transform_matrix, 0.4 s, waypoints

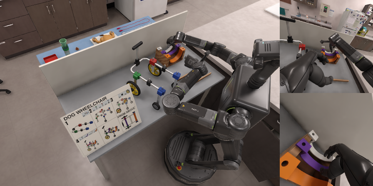R 546 -544 140, -17 -30 -94, 86 -50 0, 39, tips 16 20 124, 23 73 125, 6 74 125, -10 40 66, -21 39 60. L 315 -277 298, -20 -76 -62, -97 25 0, 48, tips 15 -15 124, 24 -79 125, 6 -79 126, -10 -40 66, -22 -39 60. Base. Camera 289 759 1179, 23 -55 -81, -90 -43 3
right matrix: 0.473 0.864 -0.172 0.546 0.812 -0.503 -0.296 -0.544 -0.342 0.000 -0.940 0.140; gripper: 0.039; thumb: 0.016 0.020 0.124; index: 0.023 0.073 0.125; middle: 0.006 0.074 0.125; ring: -0.010 0.040 0.066; little: -0.021 0.039 0.060
left matrix: -0.152 -0.969 -0.195 0.315 -0.596 0.247 -0.764 -0.277 0.788 0.001 -0.615 0.298; gripper: 0.048; thumb: 0.015 -0.015 0.124; index: 0.024 -0.079 0.125; middle: 0.006 -0.079 0.126; ring: -0.010 -0.040 0.066; little: -0.022 -0.039 0.060
base: 0.000 0.000 0.000

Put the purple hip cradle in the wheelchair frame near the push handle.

right matrix: 0.473 0.864 -0.172 0.544 0.812 -0.504 -0.295 -0.545 -0.342 0.000 -0.940 0.065; thumb: 0.016 0.019 0.124
left matrix: -0.152 -0.969 -0.195 0.315 -0.597 0.247 -0.763 -0.277 0.788 0.001 -0.616 0.298; gripper: 0.049; middle: 0.007 -0.079 0.126
